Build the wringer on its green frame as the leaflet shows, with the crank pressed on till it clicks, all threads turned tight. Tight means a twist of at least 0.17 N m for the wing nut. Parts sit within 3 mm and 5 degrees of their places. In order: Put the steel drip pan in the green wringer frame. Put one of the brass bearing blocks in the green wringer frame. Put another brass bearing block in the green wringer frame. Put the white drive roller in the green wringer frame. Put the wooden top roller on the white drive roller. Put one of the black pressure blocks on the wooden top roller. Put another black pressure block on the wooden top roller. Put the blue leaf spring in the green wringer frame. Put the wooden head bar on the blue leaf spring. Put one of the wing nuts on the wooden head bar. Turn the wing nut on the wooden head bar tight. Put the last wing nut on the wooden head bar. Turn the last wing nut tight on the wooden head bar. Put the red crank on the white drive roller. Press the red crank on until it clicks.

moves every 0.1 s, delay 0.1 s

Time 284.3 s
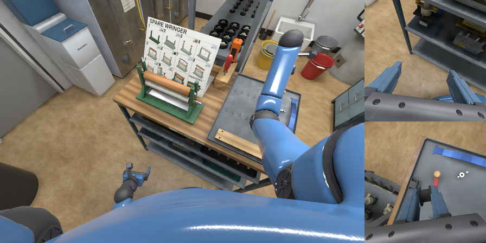C559 R617634391540590517512513402026e571625316 L440718301502574567599507489094e454641191

R452485501511487494500
R452486502512487495500
R452486503512486495500
R451486505511486495500
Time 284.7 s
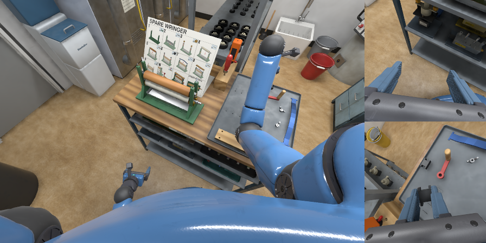C559 R598628391542583537531526408026e562632310 L440718301502574567599507489094e454641191

R449487506511487496500
R448487507511486496500
R447487508510486497500
R446489509508486498500
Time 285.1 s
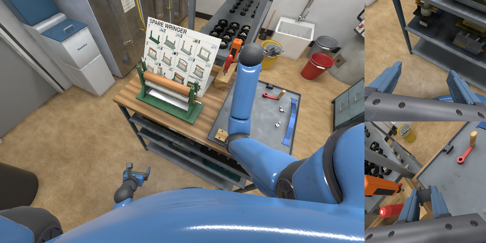C559 R572621393536570562554538425026e550638303 L440718301502574567599507489094e454641191

R446490510505486498500
R446491511503486498500
R446492513500485498500
R446494513497485497500
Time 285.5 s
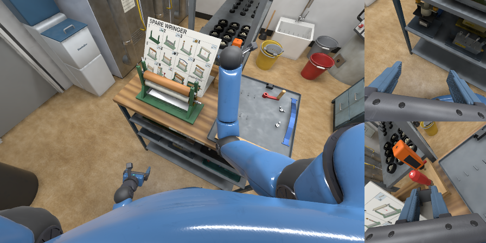C559 R548617398523565572570541441026e542637303 L440718301502574567599507489094e454641191

R447495513495486497500
R447496513493487498500
R447496513491489498500
R447495511489491498500
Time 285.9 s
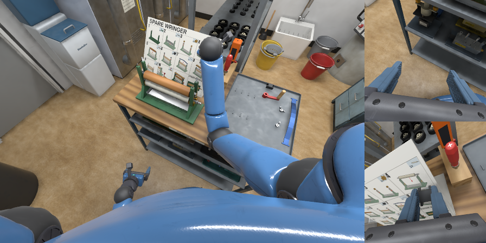C559 R524615404511571570582533453026e532629311 L440718301502574567599507489094e454641191

R447494508488493498500
R448493505487496499500
R449492503486498499500
R449490500486499498500
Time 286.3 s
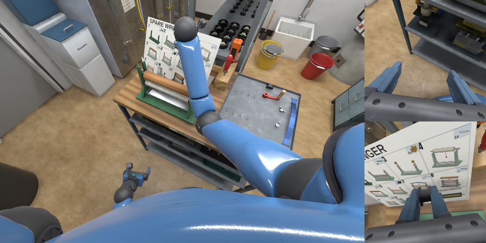C559 R503613407508581558587523456026e522618319 L440718301502574567599507489094e454641191

R449489497487500497500
R449487493488500496500
R450485490490500496500
R451484487492500497500
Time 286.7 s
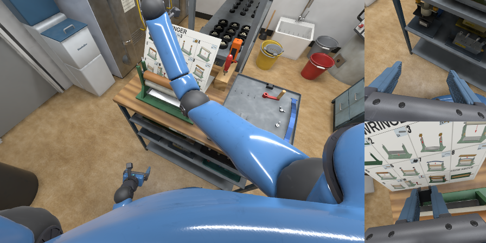C559 R478607405513591538588507453026e504593325 L440718301502574567599507489094e454641191

R452483484494500498500
R455485483496500499500
R459491484498500499500
R469500489
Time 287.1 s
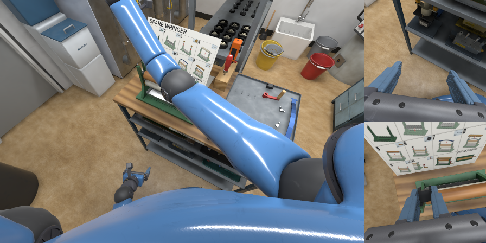C559 R457601398517594531588500452026e493574322 L440718301502574567599507489094e454641191

R485511495
R496514499
R500508500
hold
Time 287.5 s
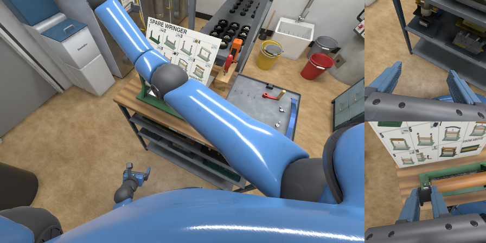C559 R451604396517594531588500452026e491574321 L440718301502574567599507489094e454641191

hold
hold
hold
R501504501499499500500
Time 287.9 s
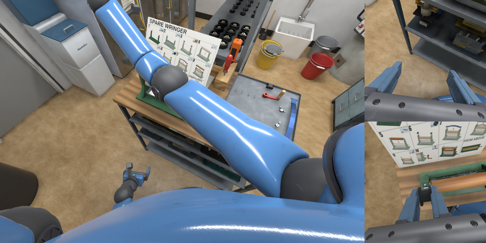C559 R451605396517594531588500452026e491574321 L440718301502574567599507489094e454641191

R502510501
R502514501
R501515500
R500511500
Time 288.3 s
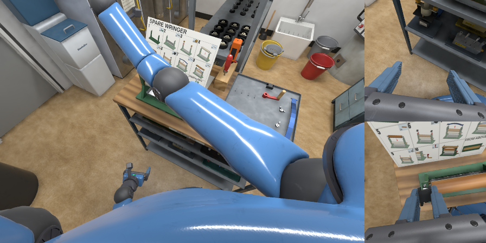C559 R451609396516594530588500453026e492577321 L440718301502574567599507489094e454641191

R500507500
R500505500
R500505500
R500505500
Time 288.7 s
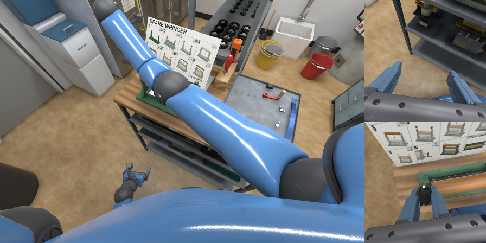C559 R451613397516594530588500453026e492579321 L440718301502574567599507489094e454641191

R500504499
R500502499
hold
hold
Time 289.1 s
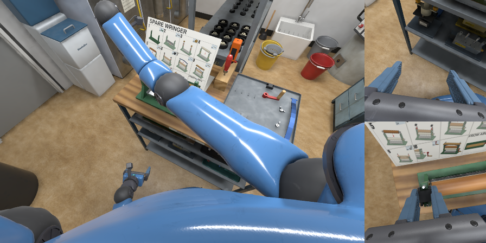C559 R451614396516594530588500453026e492580321 L440718301502574567599507489094e454641191

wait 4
R500505500
R500511500
R500515500
R499517500
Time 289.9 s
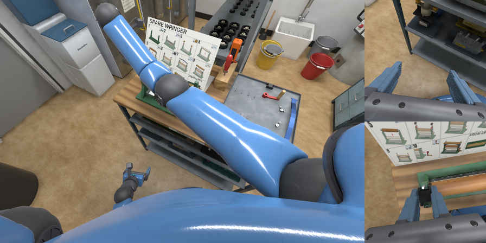C559 R451617396517594530588499453026e492581320 L440718301502574567599507489094e454641191

R500516500
R500511500
hold
R500501500
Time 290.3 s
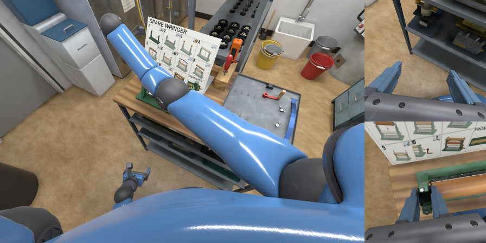C559 R451623396517594530588499453026e493584320 L440718301502574567599507489094e454641191

hold
hold
R500500500500500500516
hold
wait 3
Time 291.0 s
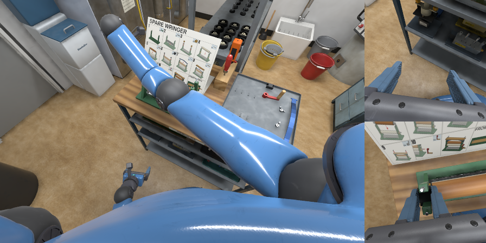C559 R451623397516594530588500453029e493584320 L440718301502574567599507489094e454641191

hold
R500500500
hold
R500495499
R499487498
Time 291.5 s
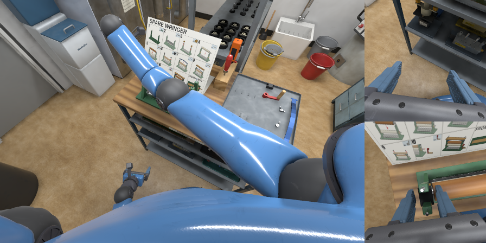C559 R451623396516594530588500453042e493584320 L440718301502574567599507489094e454641191

R498478498502500501500
R498472498504500503500
R498471499506500505500
R497473501510500507500
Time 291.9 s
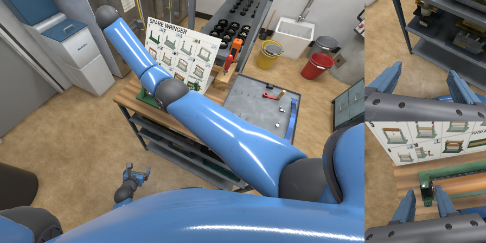C559 R450613396513593534588505453042e492585319 L440718301502574567599507489094e454641191

R497474502512500509500
R498475501512500509500
R498475501511500508500
R498475500508500506500
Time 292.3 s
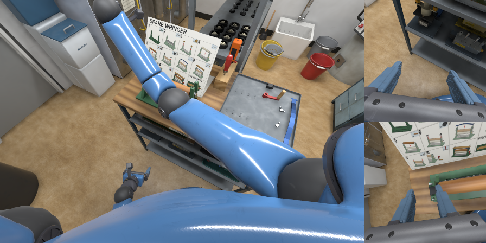C559 R449602396501587550586524455042e493593317 L440718301502574567599507489094e454641191

R499481500505500503500
R500491501
hold
hold
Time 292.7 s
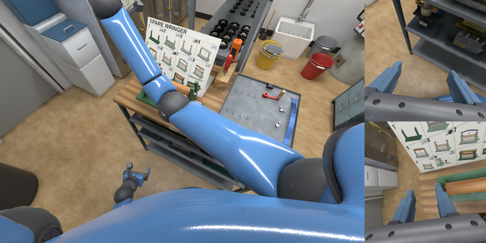C559 R448595396498583555585531457042e493593316 L440718301502574567599507489094e454641191

hold
hold
B501501500
B504503500
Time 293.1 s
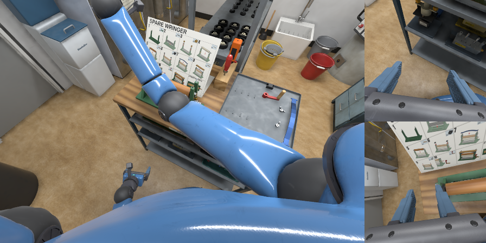C559 R449595397498583555585530457042e493593316 L440718301502574567599507489094e454641191

B511508500
B520514500
B527519500
B532523500
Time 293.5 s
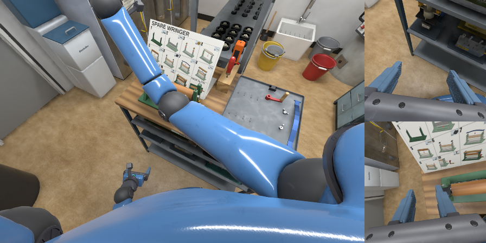C559 R448595397498583555585531457042e492593317 L439717302502574567599508489094e453641192

B534524500
B533524500
B530522500
B526519500
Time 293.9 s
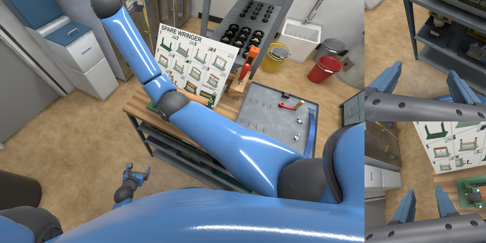C559 R449596396498584555585530457042e495593314 L440718301502574567599507489094e456641189

B520514500
B513509500
hold
hold
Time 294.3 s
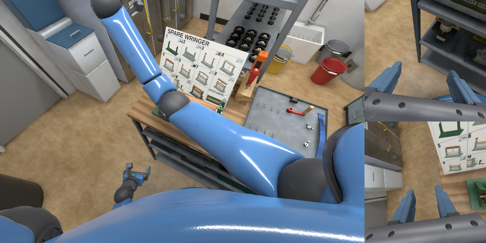C559 R449596396498584555585530457042e494593315 L440718301502574567599507489094e455641190

hold
hold
hold
hold
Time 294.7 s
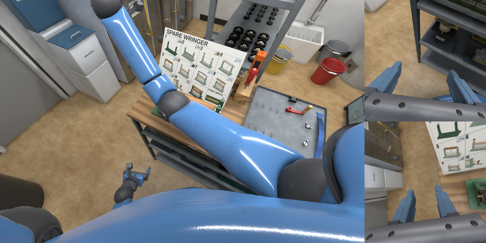C559 R448595397498583555585531457042e493593317 L439717302502574567599507489094e453641192

R499501501
hold
hold
hold
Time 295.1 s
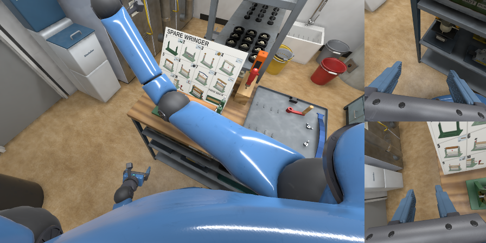C559 R448595397498583555585530457042e493593316 L440718301502574567599507489094e454641191

R510500506
R520500513
R531500518500501500500
R540499522500503499500
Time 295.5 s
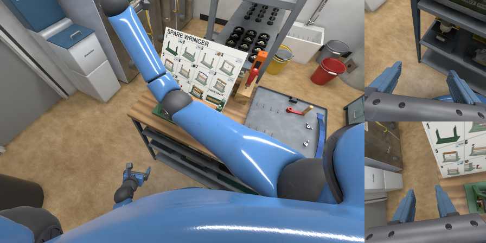C559 R455595400498583555585530457042e496594318 L440718301502574567599507489094e454641191

R545499523499504499500
R547499522499506498500
R549499521499508497500
R550499520499510497500
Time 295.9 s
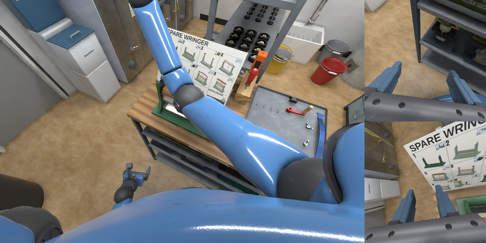C559 R477595412506584554581527449042e507594326 L440718301502574567599507489094e454641191

R551499518499511496500
R552499516498512496500
R553499514498513496500
R553500512497513496500
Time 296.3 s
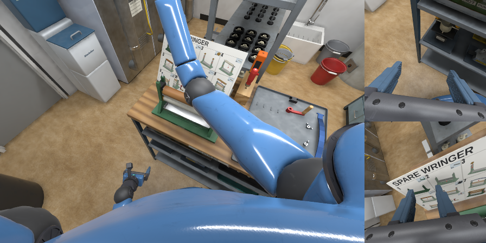C559 R501595419520585549572521434042e515592331 L440718301502574567599507489094e454641191

R553500510497513496500
R553499509497513496500
R553500507497513496500
R554500505497513496500
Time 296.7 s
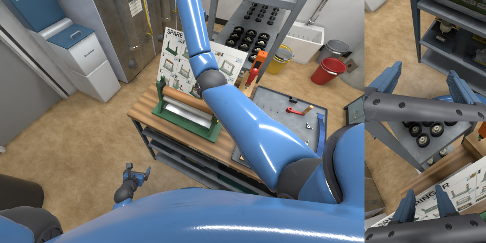C559 R524595423534585540558514420042e525588336 L440718301502574567599507489094e454641191

R554500504497512496500
R553499502498512496500
R554500500498513496500
R554501498498513497500
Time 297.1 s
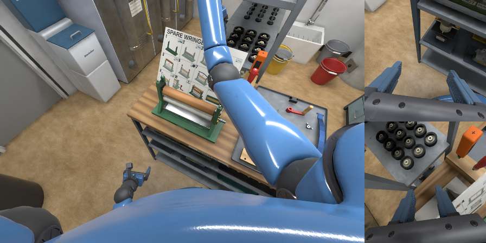C559 R549595424545585528542508410042e535585340 L440718301502574567599507489094e454641191

R553502496498512497500
R553504495498512497500
R552506493498513497500
R551508490499513497500
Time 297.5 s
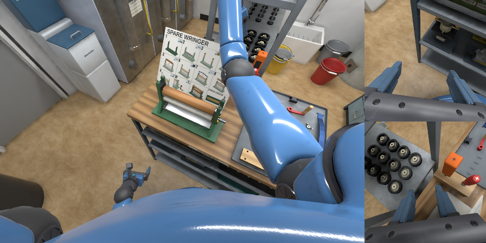C559 R572597422553583516524503403042e545583341 L440718301502574567599507489094e454641191

R550511488499512497500
R550514486499512497500
R549516484499513496500
R547517482500513497500
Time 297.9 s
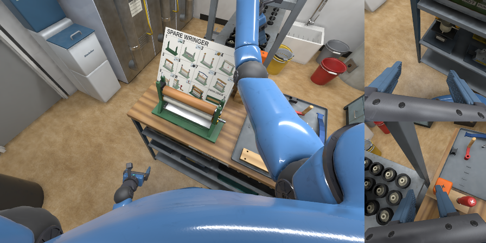C559 R592602417558581505507501400042e553586341 L440718301502574567599507489094e454641191

R544519480500512497500
R543521478499512497500
R541524477499513497500
R539525476500513497500
